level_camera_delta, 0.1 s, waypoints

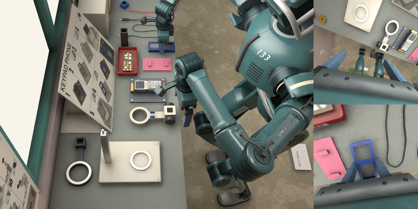R 62 1162 1114, -1 100 0, -3 0 100, 52. L 113 939 632, 0 100 0, -18 0 98, 110. Base. Camera 1177, 3 82 56, 100 -3 0

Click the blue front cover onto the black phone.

R500495500501501501490 B500500500
